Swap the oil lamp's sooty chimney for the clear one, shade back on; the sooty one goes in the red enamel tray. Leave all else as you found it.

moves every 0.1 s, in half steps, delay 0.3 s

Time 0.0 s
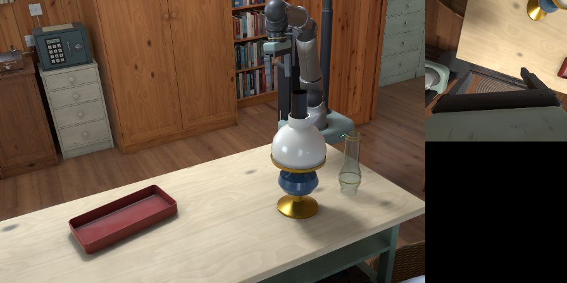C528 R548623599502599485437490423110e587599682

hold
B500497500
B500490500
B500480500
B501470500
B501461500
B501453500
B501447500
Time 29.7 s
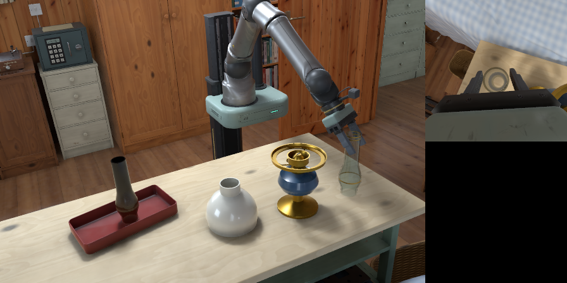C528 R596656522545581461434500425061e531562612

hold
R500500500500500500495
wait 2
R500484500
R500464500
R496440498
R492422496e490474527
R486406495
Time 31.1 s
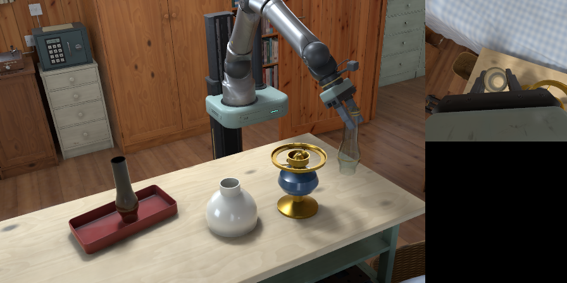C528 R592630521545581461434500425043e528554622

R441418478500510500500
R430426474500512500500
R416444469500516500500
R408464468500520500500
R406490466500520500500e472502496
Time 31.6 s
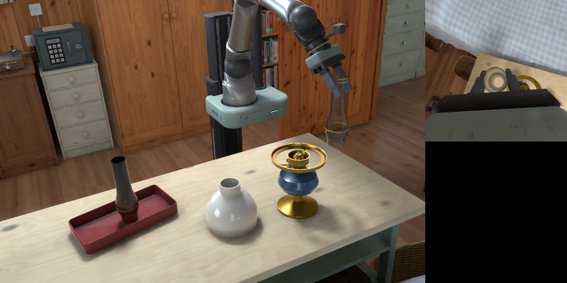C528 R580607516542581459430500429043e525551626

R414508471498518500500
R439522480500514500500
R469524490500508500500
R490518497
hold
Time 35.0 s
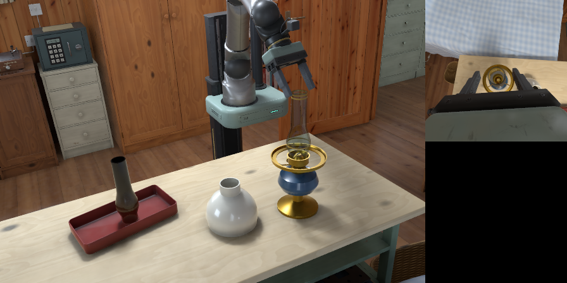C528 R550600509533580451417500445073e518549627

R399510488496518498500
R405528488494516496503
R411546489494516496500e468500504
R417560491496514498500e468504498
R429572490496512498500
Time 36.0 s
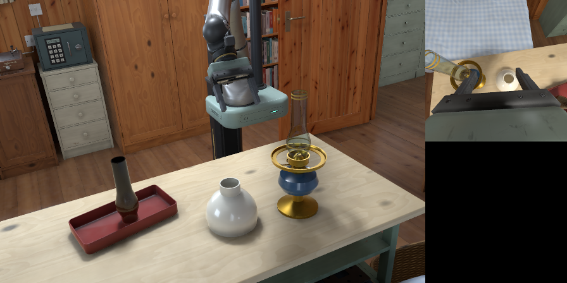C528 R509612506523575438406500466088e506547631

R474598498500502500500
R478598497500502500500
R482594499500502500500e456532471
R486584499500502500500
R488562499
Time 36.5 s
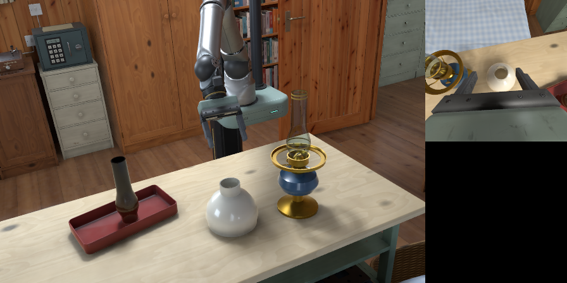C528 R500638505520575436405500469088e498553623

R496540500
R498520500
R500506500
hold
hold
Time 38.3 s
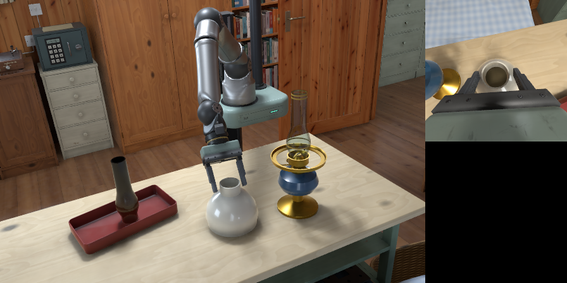C528 R499667495519575436404500471077e490571607

hold
hold
hold
R500500500500500500493
R500500500500500500504
hold
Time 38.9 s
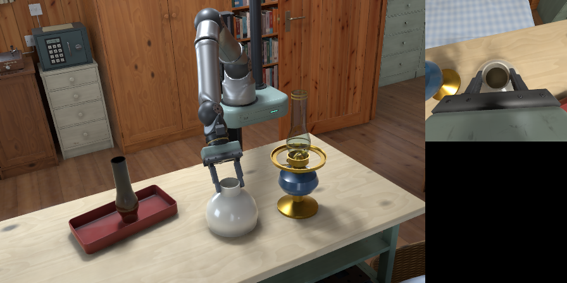C528 R499667495519575436404500471059e490571606

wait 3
R500484500
R500462500
R500432500
R500412502
R502398502
R504392500e526462532
R504390500
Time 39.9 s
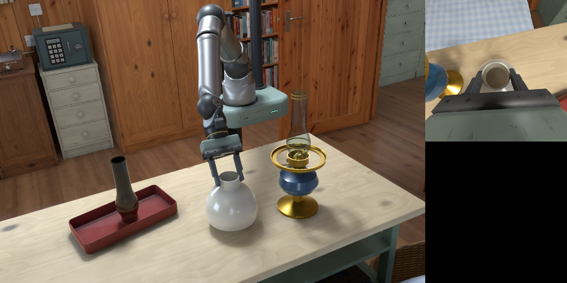C528 R499659495519575436404500471059e493567609

R504390502
R506390502
R504390500
R504390500498498500500
R506392502
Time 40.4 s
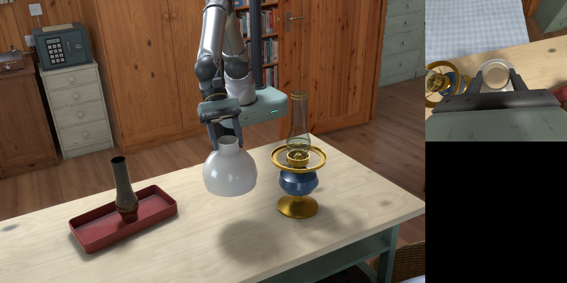C528 R500630495519575436404500471059e501557618

R510392501
R514392501500498500500
R520392505500496500500
R528396506498494500500
R543402509498494498500
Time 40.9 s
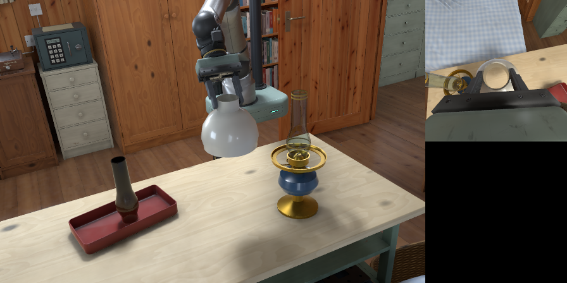C528 R503597496520575437405500470059e507553622

R557410513500492498500
R573426518500488500500
R589448521498484500500
R602472524498482500500
R606490528500482500500
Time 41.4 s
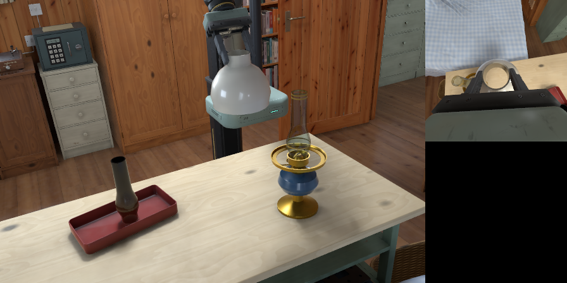C528 R512573498524575438406500465059e509553621

R602502528500482500500
R594504524500484500500
R571502518500488498500
R547502511500492498500
R520498507
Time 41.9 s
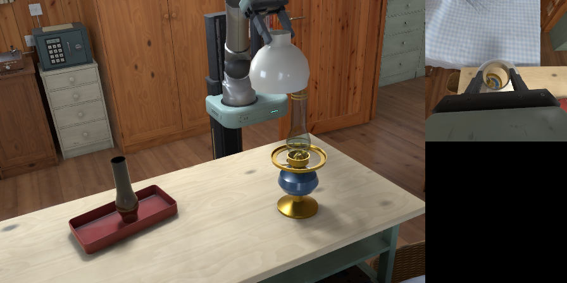C528 R542566506534575443414500449059e519550626

R506498504
hold
hold
hold
hold
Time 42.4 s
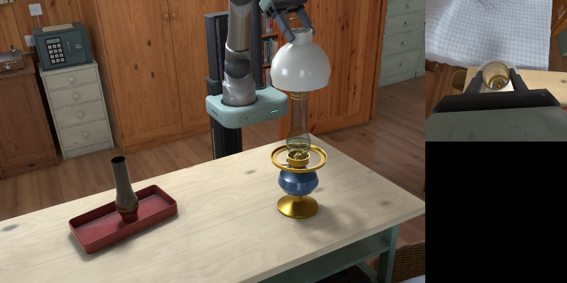C528 R551566508537575445417500445059e520549627

hold
R500514500e492496504
R500536500e491492511
R500562502e493490516
R500582502
R498596502
R498600502
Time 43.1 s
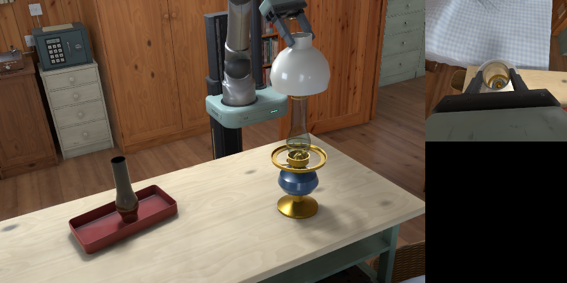C528 R550571508537574444417500445059e519548628

R500594502
R500582502
R498572502
R498566500
R500564500
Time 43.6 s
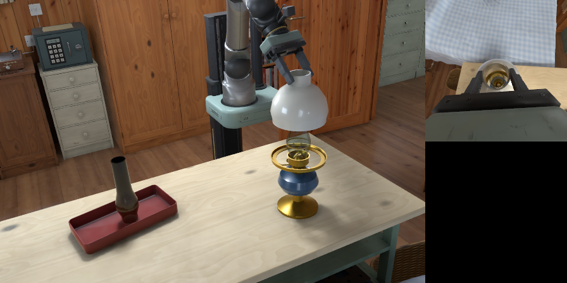C528 R550596508537574444417500445059e518547631

R500562502
R500554502
R498546500
R498534500
R500522502
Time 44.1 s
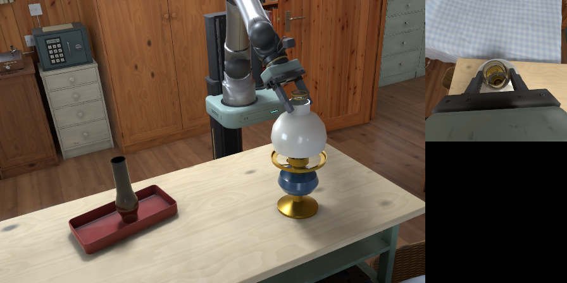C528 R550617508537574444417500445059e517549627

hold
hold
hold
R500502500500500500529
hold
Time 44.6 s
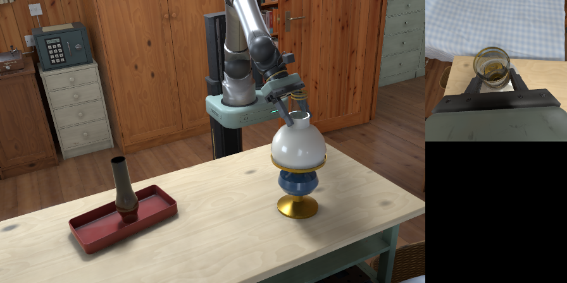C528 R550624508537574444417500445059e516550625

hold
hold
R496494506
R493484512
R485468523
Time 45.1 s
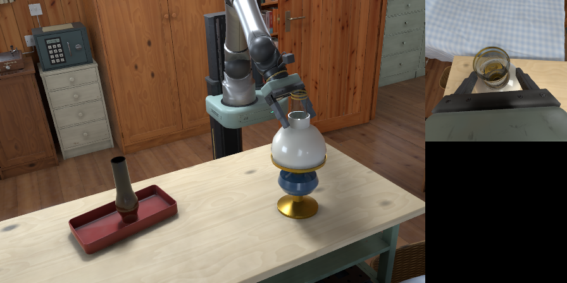C528 R550624508537574444417500445088e516550625

R478450533500500500503
R472434542500500500510
R471426544
R472422540500500502509
R476426536
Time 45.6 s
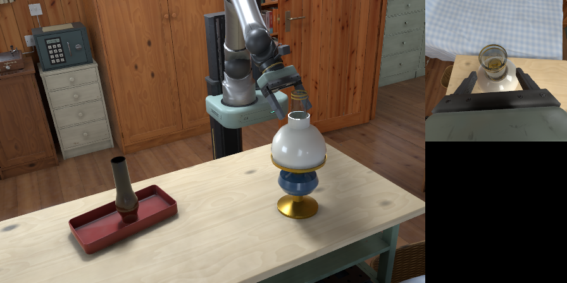C528 R547617513537574444416500445091e515546631

R482438529502498500503
R487456519
R493476510500500500500
R496492504
hold
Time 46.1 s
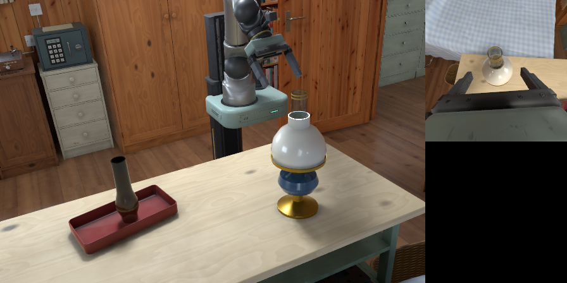C528 R540597523537575444417500445110e514540645

hold
hold
hold
hold
hold
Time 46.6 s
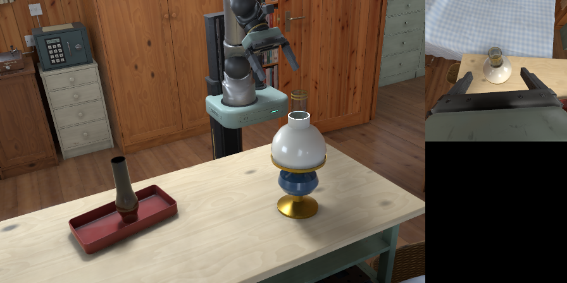C528 R539594525537575444417500445110e514540647

hold
hold
hold
hold
hold
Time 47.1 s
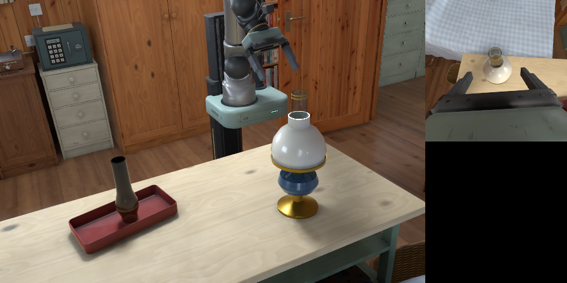C528 R539594525537575444417500445110e514540647

hold
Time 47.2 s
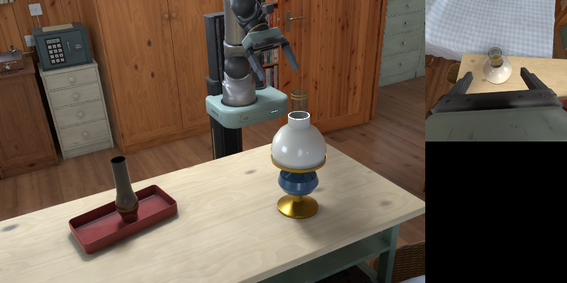C528 R539594525537575444417500445110e514540647

hold
hold
hold
hold
hold
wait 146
done
